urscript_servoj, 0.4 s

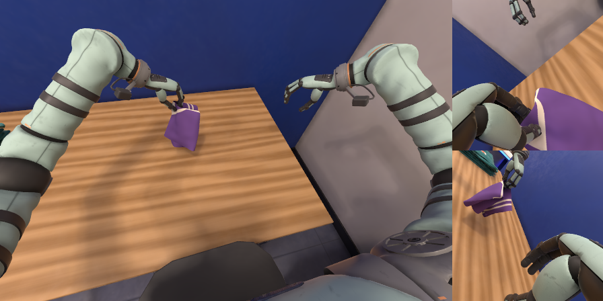R joints 24 74 8 107 124 -81 0, 484 -343 1040, 17 17 -97, 67 71 24, 38, tips 13 14 105, 18 65 105, 3 65 105. L joints 75 30 -32 79 110 -97 5, 567 16 1020, 1 -7 -100, -24 97 -7, 0, tips 15 -37 102, 17 -49 105, 3 -45 104. Torso joints 224. Base. Head -15 45. Camera 148 -23 1339, 57 -18 -80, -26 -97 4
servoj([0.4180, 1.2970, 0.1350, 1.8643, 2.1590, -1.4074, -0.0054]) # right
rq_move(134) # right
set_thumb([0.013, 0.014, 0.105]) # right
set_index([0.018, 0.065, 0.105]) # right
set_middle([0.003, 0.065, 0.105]) # right
servoj([1.3031, 0.5278, -0.5626, 1.3817, 1.9155, -1.6891, 0.0820]) # left
rq_move(255) # left
set_thumb([0.015, -0.037, 0.102]) # left
set_index([0.017, -0.049, 0.105]) # left
set_middle([0.003, -0.045, 0.104]) # left
set_torso([0.224])
set_base([0.000, 0.000, 0.0000])
set_head([-0.2621, 0.7855])

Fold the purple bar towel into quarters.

rq_move(135) # right
set_thumb([0.015, -0.057, 0.092]) # left
set_index([0.017, -0.031, 0.097]) # left
set_middle([0.004, -0.041, 0.102]) # left
set_base([0.000, 0.000, 0.0004])
set_head([-0.2601, 0.7853])
